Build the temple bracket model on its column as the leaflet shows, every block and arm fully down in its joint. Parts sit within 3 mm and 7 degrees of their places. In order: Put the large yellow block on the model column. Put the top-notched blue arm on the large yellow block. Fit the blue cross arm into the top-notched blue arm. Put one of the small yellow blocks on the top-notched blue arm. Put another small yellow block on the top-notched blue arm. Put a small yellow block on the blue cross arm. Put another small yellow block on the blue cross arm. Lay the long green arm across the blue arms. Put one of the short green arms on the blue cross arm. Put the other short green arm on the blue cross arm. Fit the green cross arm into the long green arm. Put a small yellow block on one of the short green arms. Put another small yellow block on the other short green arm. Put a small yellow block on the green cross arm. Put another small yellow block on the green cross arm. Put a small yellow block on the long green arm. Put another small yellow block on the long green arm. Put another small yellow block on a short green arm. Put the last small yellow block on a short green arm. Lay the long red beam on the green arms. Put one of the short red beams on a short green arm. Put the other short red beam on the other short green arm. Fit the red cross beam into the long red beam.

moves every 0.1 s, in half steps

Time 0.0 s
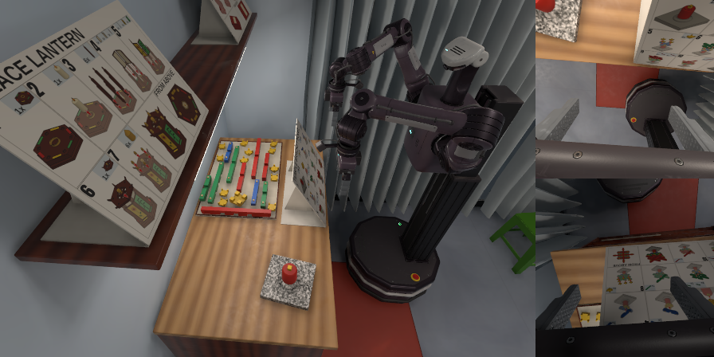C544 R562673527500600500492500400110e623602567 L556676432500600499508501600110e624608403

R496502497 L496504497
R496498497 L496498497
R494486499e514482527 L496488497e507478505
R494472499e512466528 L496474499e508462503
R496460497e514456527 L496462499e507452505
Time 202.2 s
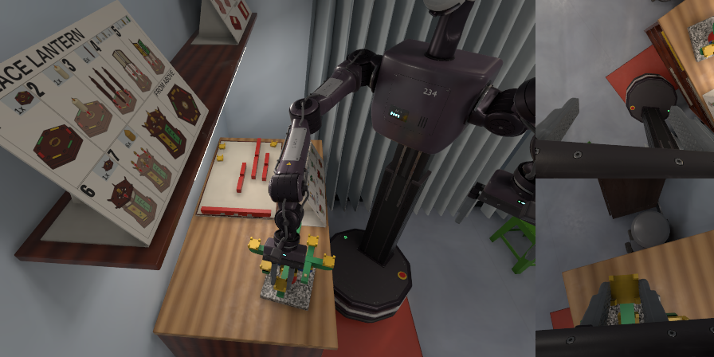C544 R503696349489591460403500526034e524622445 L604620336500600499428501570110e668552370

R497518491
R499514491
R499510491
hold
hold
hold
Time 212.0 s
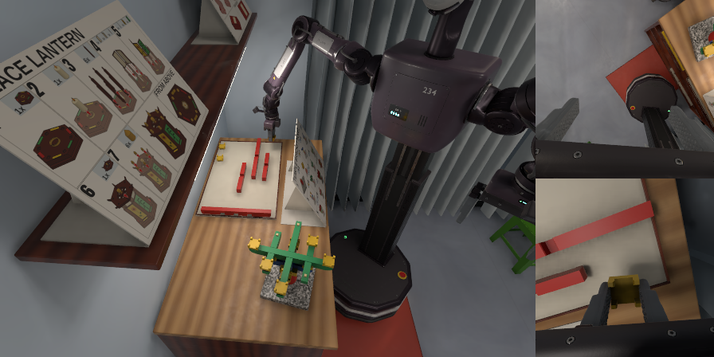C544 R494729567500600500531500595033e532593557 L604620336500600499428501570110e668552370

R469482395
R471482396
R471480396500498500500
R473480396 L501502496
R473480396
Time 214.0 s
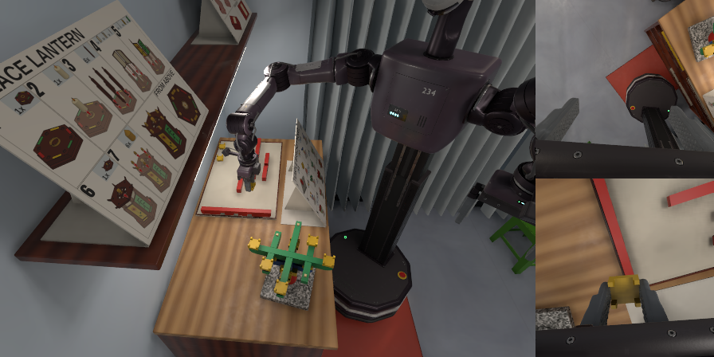C544 R475705453500600500528500596033e504622516 L604620336500600499428501570110e668552370

R523480396e483472442
R531480399500498500500e487466443
R538482403e491460449
R547480408e496458454
R558480414e499460458
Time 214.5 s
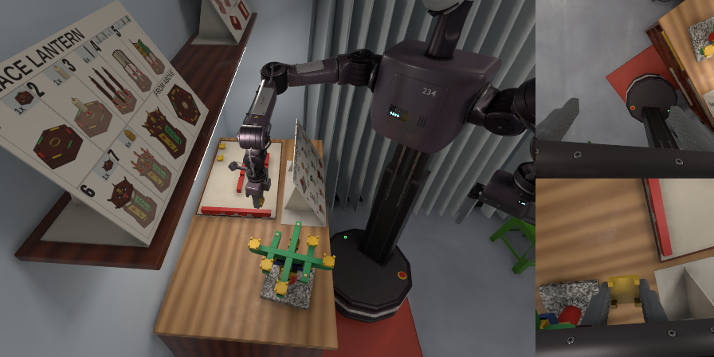C544 R486699427500600500528500596033e501613493 L604620335500600499428501570110e669552370

R568480421e502454463
R577480432e503450472
R586478442500498500500e505448478
R591484454e509446480
R584494462e507468485
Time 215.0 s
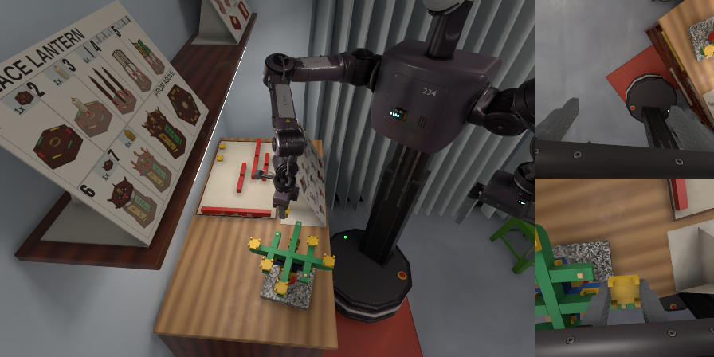C544 R509693411499600500527500596033e504600476 L604620336500600499428501570110e669552370

R569502468e505482491
R548514476e503484497
R526524483e498496508
R512524489e492504518
R504522495e490502524
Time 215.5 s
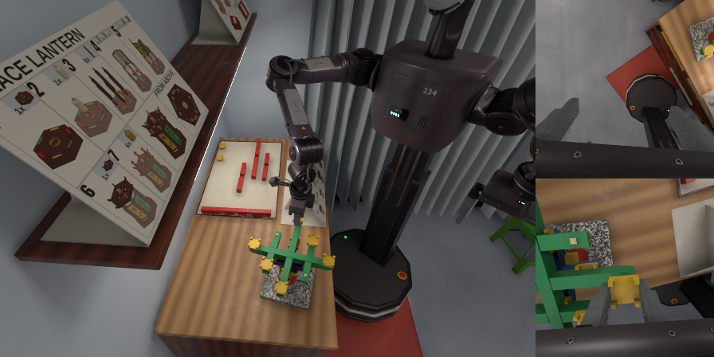C544 R519697407500600500527500596033e507599469 L604620336500600499428501570110e668552370

R501516496e493496523
R499512496e493494523
Re488496530
hold
hold
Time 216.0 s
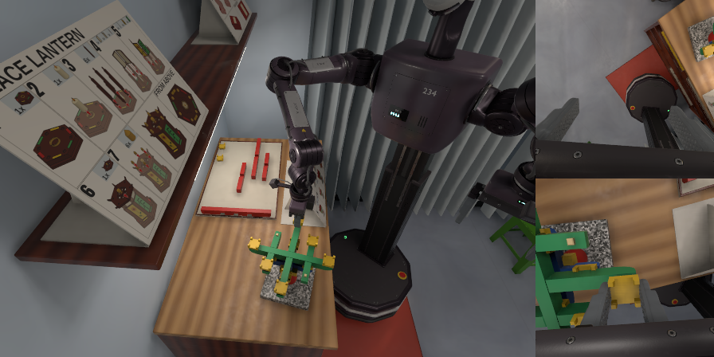C544 R519699407500600500527500596033e507600468 L604620336500600499428501570110e668552370

hold
R499510496
R499516496502500501500
R499516497
R499514497
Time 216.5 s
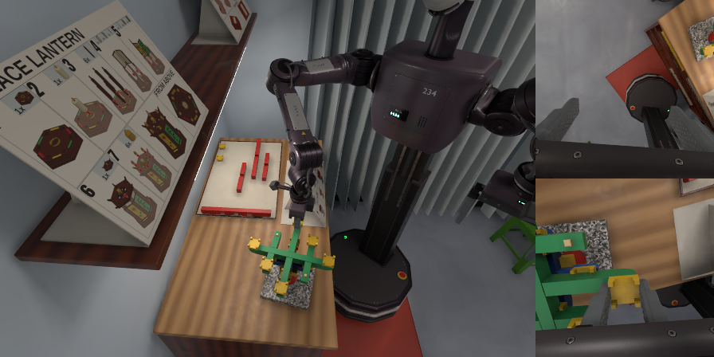C544 R519701407500600501527499596033e507601468 L604620336500600499428501570110e668552370

R497512497
R497510497
hold
R499504496
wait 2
R499504496500500500517
hold
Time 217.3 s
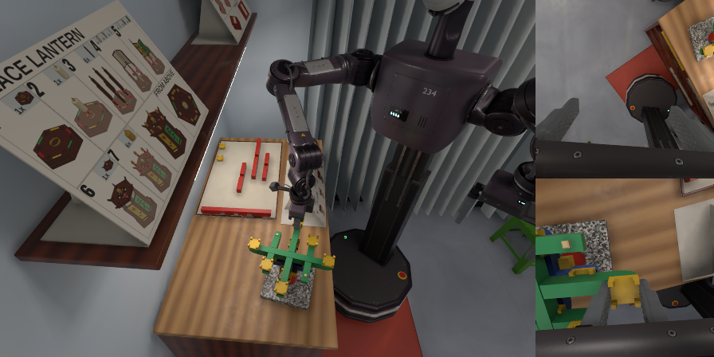C544 R519702407500600501527500596033e507602467 L604620336500600499428501570110e668552370

hold
hold
hold
R499502496
hold
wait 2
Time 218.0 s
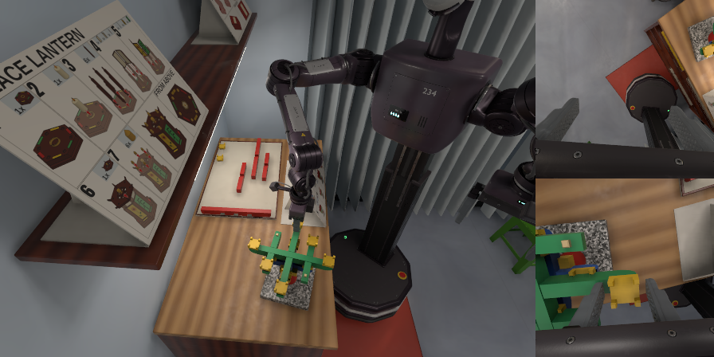C544 R519702407500600500527500596050e507602467 L604620336500600499428501570110e668552370

R497488495
R497474495
R492466499500498500500
R479468506499496502497
R451478520499492504500
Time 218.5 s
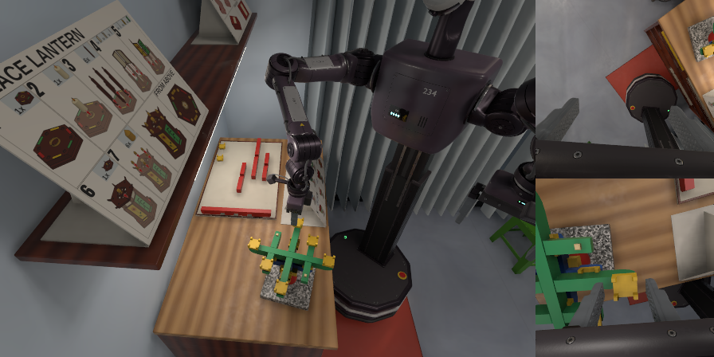C544 R515694409498600499524501597050e506598470 L604620336500600499428501570110e668552370

R426494535498490506500
R416500546498488508500e480480588
R418500551498486508500
R436500548498488508500
R454502546499492508497
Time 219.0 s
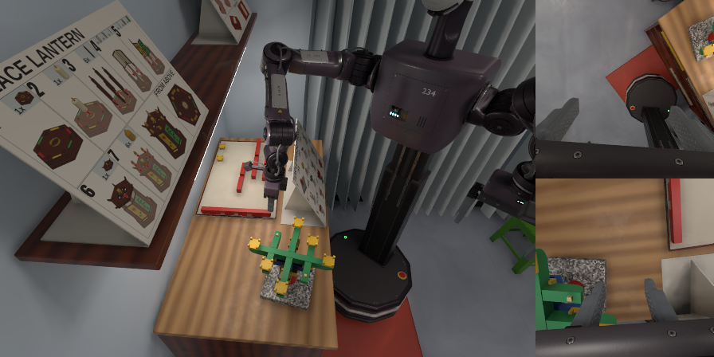C544 R495693423492600496513505599045e502595486 L603620336500600499428501570110e668552370

R472508535500494506500
R484512522
R492516510501498503500
R495518503
R499516497
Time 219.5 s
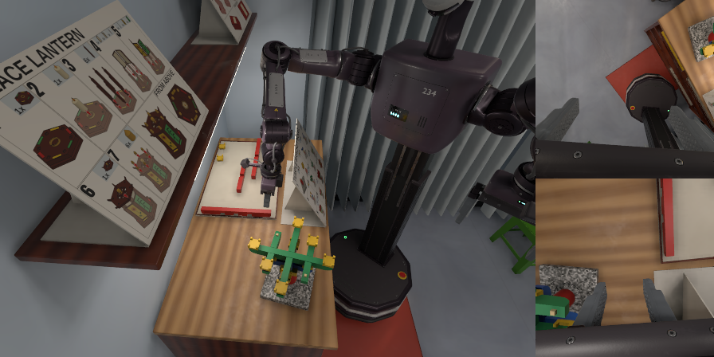C544 R492696428489599496510505599044e502596492 L604620336500600499428501570110e668552370

R499510497
R499506497
hold
hold
hold
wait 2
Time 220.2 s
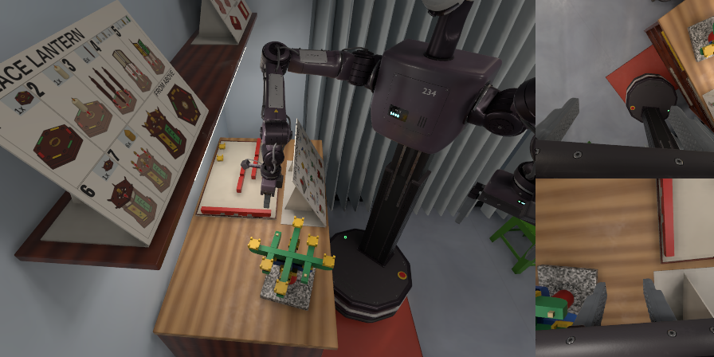C544 R492697428489599496510505599044e502596492 L604620336500600499428501570110e668552370

B500500495
B500500482
B500500465
B500500451
B500500443
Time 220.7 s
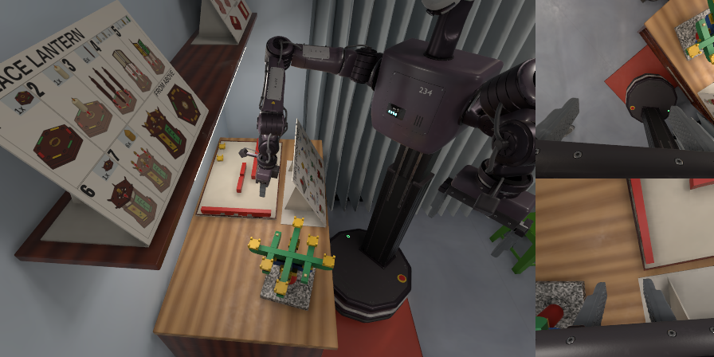C544 R488697445489599498522505597044e504596505 L588620339500600499437501578110e658552367

B500500441
B500500446
B500500458
B500500475
hold
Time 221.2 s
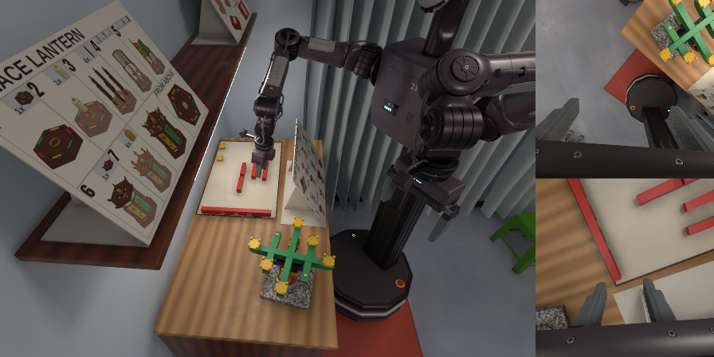C544 R485697467489599499537505593044e512596526 L567620348500600499450501587110e639552363

hold
hold
hold
hold
hold
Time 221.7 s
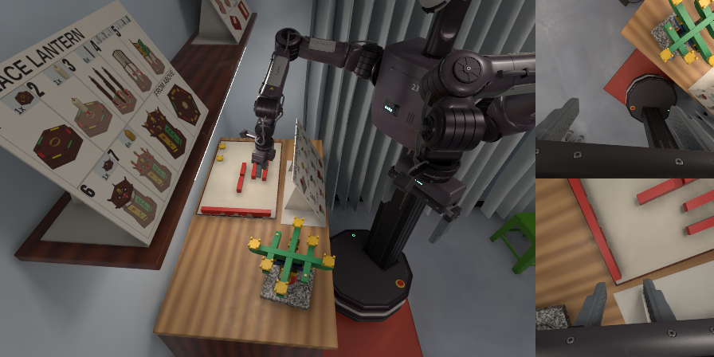C544 R485697467489599499537505593044e512596526 L568620347500600499450501586110e639552363

hold
hold
hold
R500504496 L500506494
R498512496e507508530 L498512496e506500510
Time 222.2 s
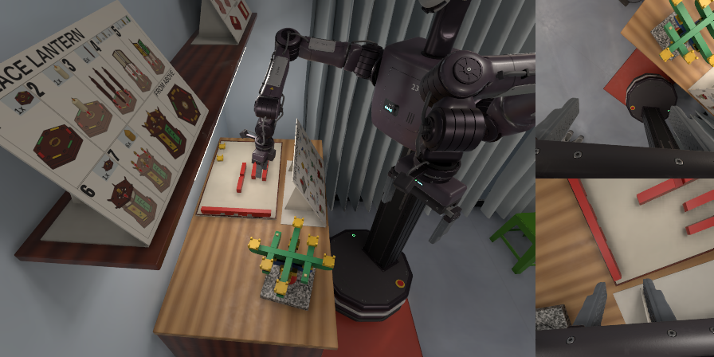C544 R486697467489599499537505593044e512597526 L568620347500600499450501586110e640552363

R498526498e507520530 L498524496e506512512
R498538498e507532530 L496536496e506524512
R496546496e507538530 L496546496e506532508
R496554496e507544528 L498554496e506536504
R498548496e507542528 L498550496e506534506
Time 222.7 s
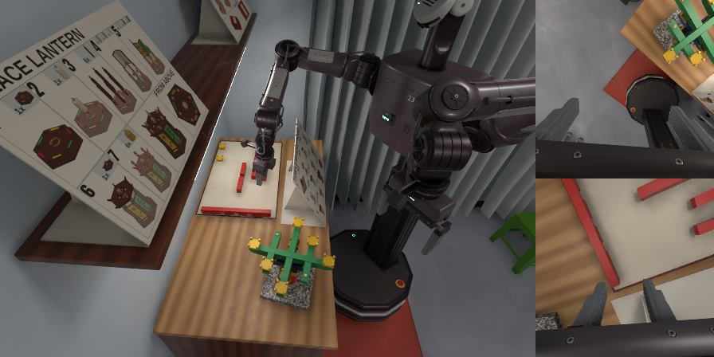C544 R485709467489599499537505593044e512606526 L568632347500600499450501586110e640562362

R498542496e507536530 L498544496e506530510
R498540498e507536530 L498542496e506530510
R500542498e507538530 L498542496e504530510
R498544498e507538528 L498542496e504530510
R498544498e507536528 L498542496e504530510
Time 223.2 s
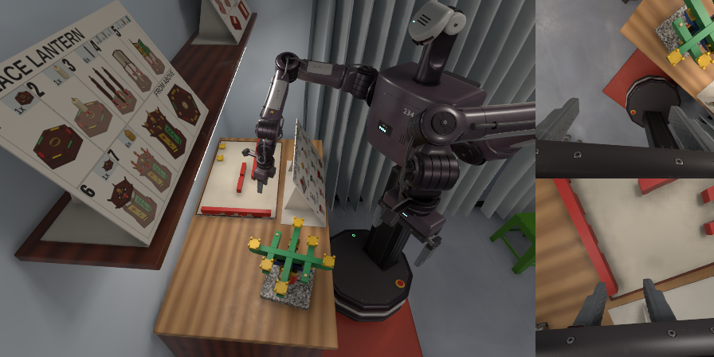C544 R486720467489599499537505593044e512618526 L568643347500600499450501586110e640573362

R498542496e507536528 L498542496e506530510
R498540496e507536528 L498542496e504528512
R498540498e507536528 L498542496e504530512
R498544498e507540528 L498544498e504532510
R498544496e507540528 L498542498e504532510
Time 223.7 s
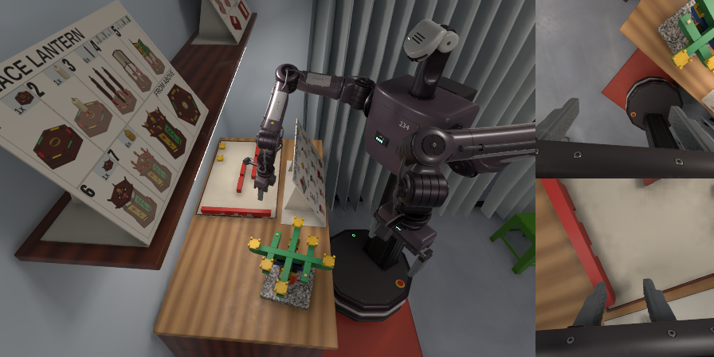C544 R486731467489599499537505593044e512629526 L568654347500600499450501586110e640584362

R498538496e507536528 L498538496e504530512
R498528498e509530530 L498530496e501524516
R498516498e509516530 L498518496e503510516
Le504496512
hold
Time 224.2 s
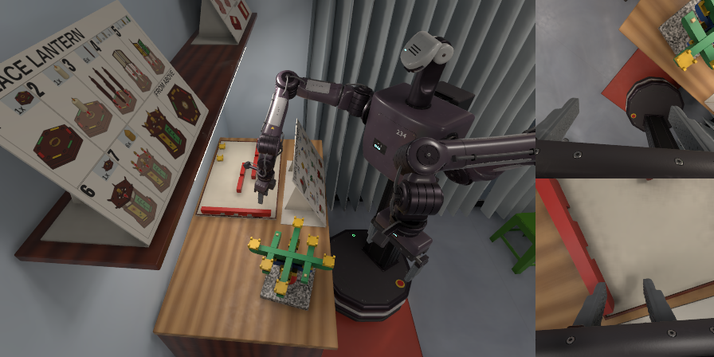C544 R485736467489599499537505593044e512636526 L568659347500600499450501586110e640591363

hold
hold
hold
R490496508500498500500
R481488521500496502500
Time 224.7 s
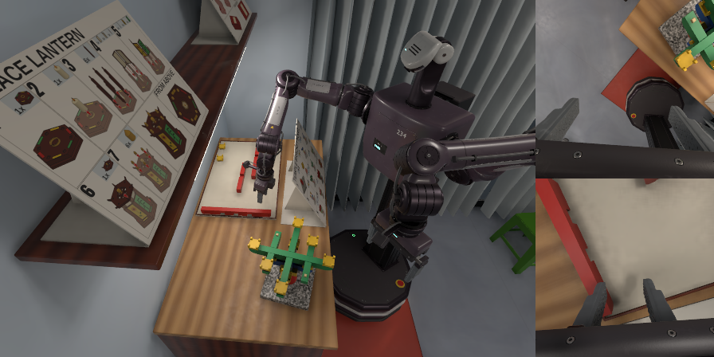C544 R484735468488599499536505593044e512635527 L568659347500600499450501586110e640591363

R466488545500492506500
R449494564502488508500e527512587
R439498578502486510500
R435502583502486510500
R433502583502484510500e539520582
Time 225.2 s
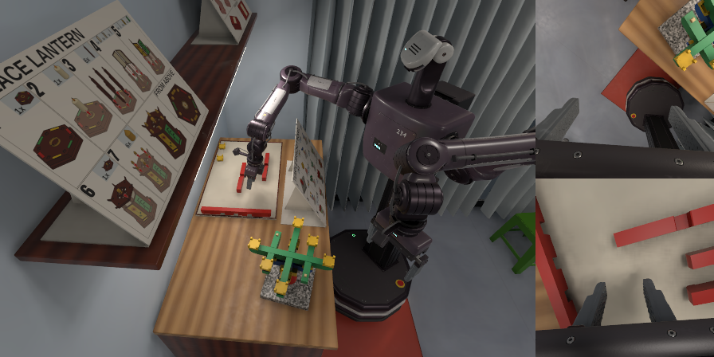C544 R469733489481598498524507597044e517637543 L568659348500600499450501587110e640591363

R435502585504484512500
R435502585504486512500
R433500585504486512500
R435500585504484510500
R435502585504484510500
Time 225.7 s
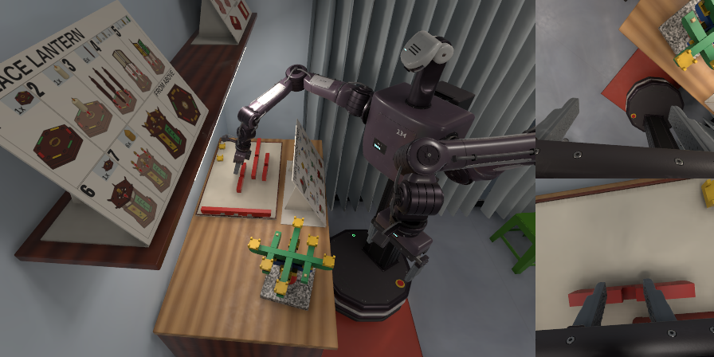C544 R451733513471596496508506599044e524641555 L568659347500600499450501586110e640591363

R435502585504484512500
R435502585504484512500
R435500585506486512500
R437500584506486510500
R441502576504486510500
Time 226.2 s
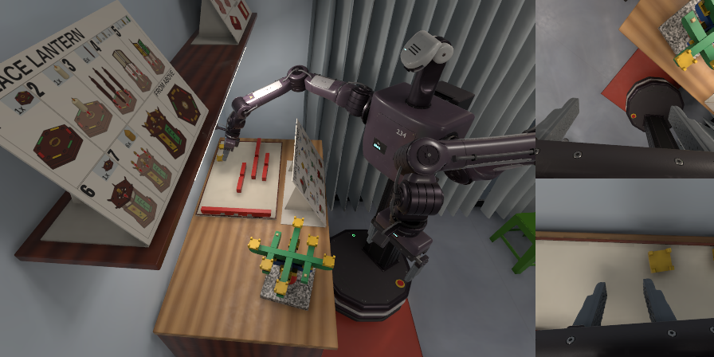C544 R433732538462592495493503600044e527644558 L568659347500600499450501586110e640592363

R449506564504488510500
R462508547504492506500
R475510531
R483512517502498502500
R492512510
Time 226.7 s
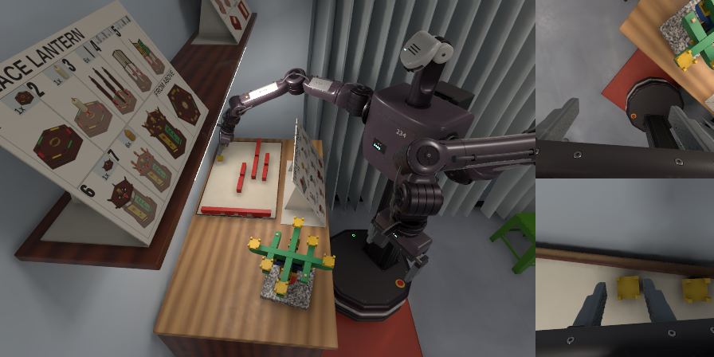C544 R425735549458591494487500599044e524645555 L568659347500600499450501586110e640592363

R496510502
R500512500500502500500
hold
hold
hold
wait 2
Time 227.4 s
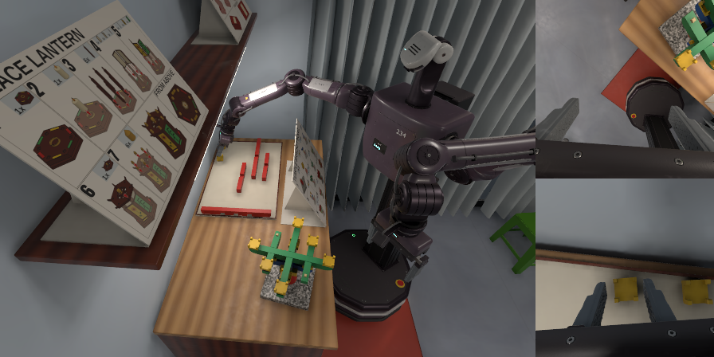C544 R425736549458591495488500599044e524646554 L568659347500600499450501586110e640592363

hold
R502500498
hold
hold
hold
R502512496
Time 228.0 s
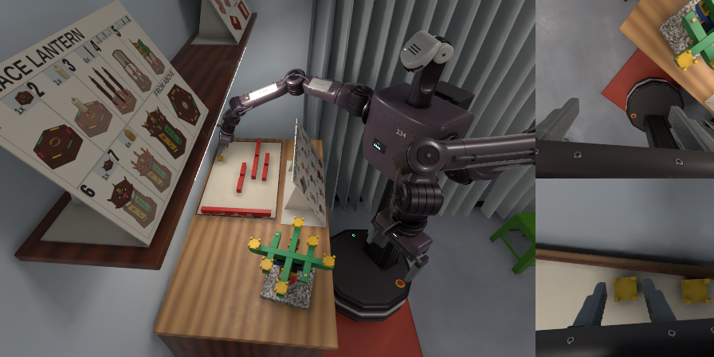C544 R425736550458591495488500599044e524646555 L568659347500600499450501586110e640592363

R502522496
R500528496
R502532496
R500534496
R500530498502500500460
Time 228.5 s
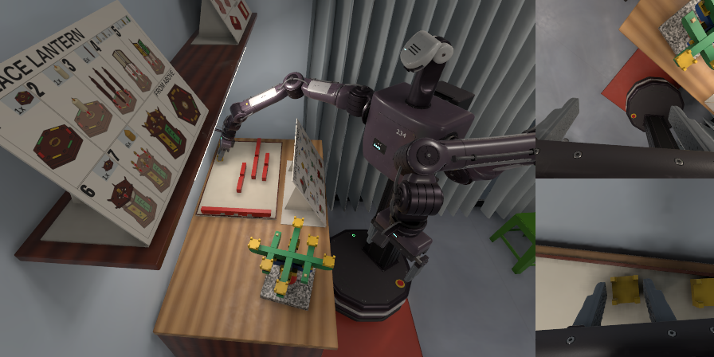C544 R425744549458591495488500599044e523649553 L568659347500600499450501586110e640592363

R502522498500500500460
R502514498500500500460
hold
R500504496
R500502496500500500490
R500502496500500500490
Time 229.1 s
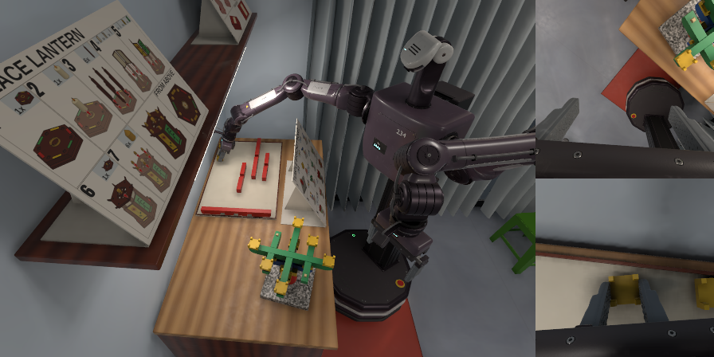C544 R425747550458591495488500599034e522650552 L568659347500600499450501586110e640592363

R500502496500500500490
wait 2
R500484498
R500464498
R502440494500498500500
R507426484500496500500
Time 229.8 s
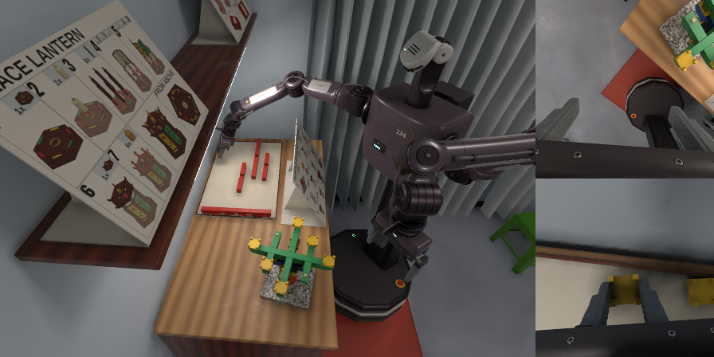C544 R425738549458590495487500599034e524647555 L568659347500600499450501586110e640592363

R518438449500490498500
R529460413500482498500
R534472395502478500500
R536476393500478500500
R536478395500480498500
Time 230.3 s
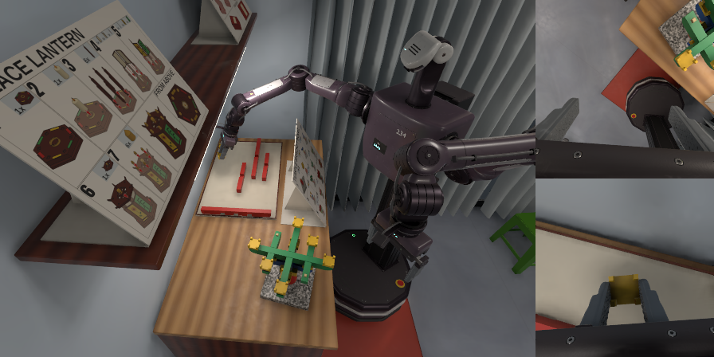C544 R433726527459590488471500596034e528643559 L568659347500600499450501586110e640592363

R536478397500480498500
R538476397500478500500
R540476398500478500500
R540476398500478498500
R542476398500478498500e496488494
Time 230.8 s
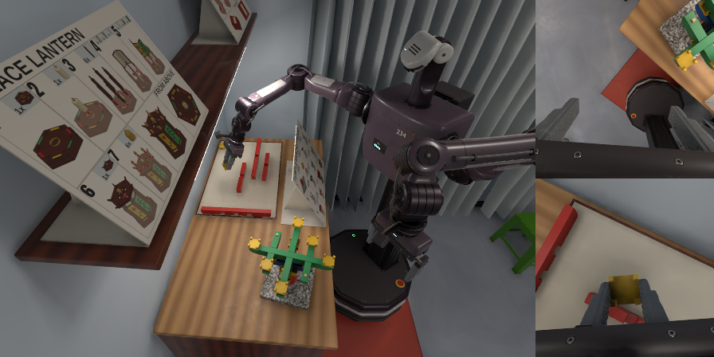C544 R445718500463591480452499588034e525641556 L568659347500600499450501586110e640592363

R542476400500480500500e494484490
R542476400500480500500e494486490
R544476400500478498500e494488490
R546478400500478498500e493488486
R546478400500480500500e491486480
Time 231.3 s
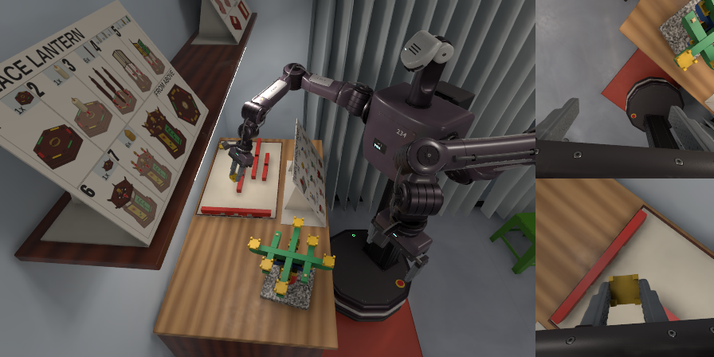C544 R457711472468591473435500576034e520636547 L568659347500600499450501587110e640591363

R546476402500480500500
R548476402500478500500
R550476402500478498500
R550476402500478498500
R550478404500478500500e493480466
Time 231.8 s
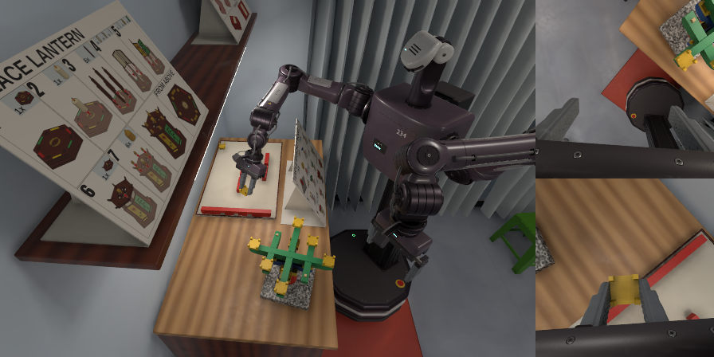C544 R471704445474591467421500561034e514632532 L568659347500600499450501586110e640591363

R550478404500480500500e495478466
R552476404498480500500e497480464
R552476406498478500500
R552476406500478500500
R554476406500480500500
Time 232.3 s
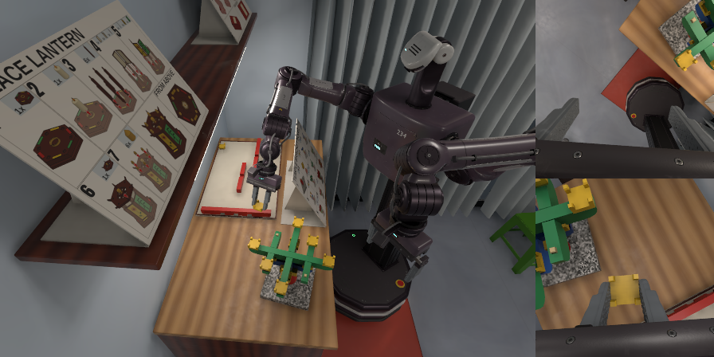C544 R486696419482591462410500544034e513626513 L568659347500600499450501586110e640591363

R554480408500480500500
R549488414500480500500
R543498424500484498500
R530510443500490500500
R517520465
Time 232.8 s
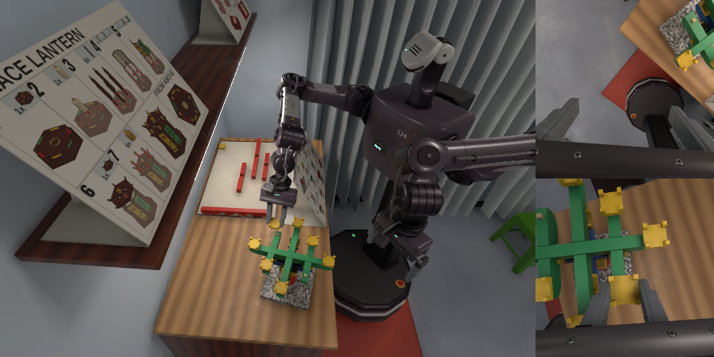C544 R500694398488591460404500529034e515625495 L568659347500600499450501586110e640591363

R507524482500498500500
R500522492
R498516494
R500512494
hold
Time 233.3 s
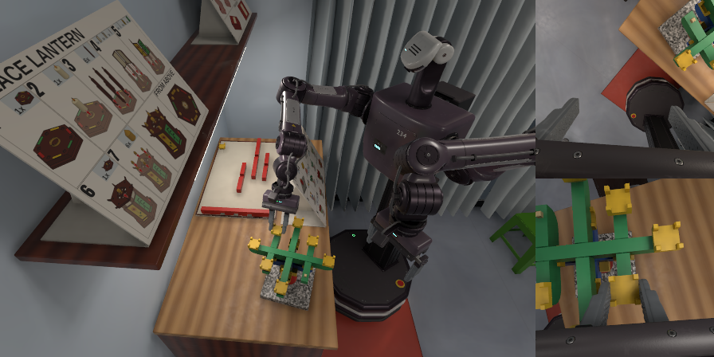C544 R501698396488591460404500528034e515627493 L568659347500600499450501587110e640591363

hold
hold
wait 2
R496504496
R494504496
hold
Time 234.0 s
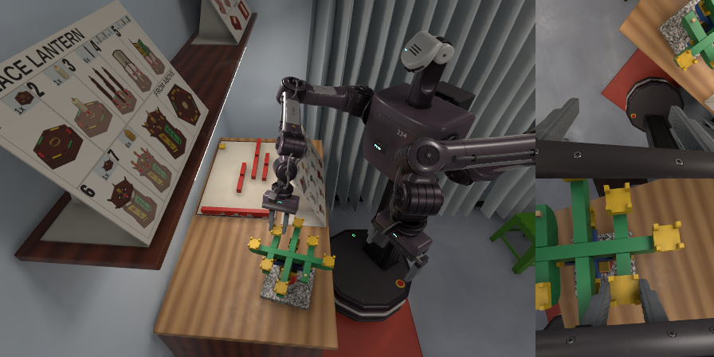C544 R500698396488591460404500528034e515627493 L568659347500600499450501586110e640591363

hold
hold
R498510496
R498516496
R498518496
R498514496
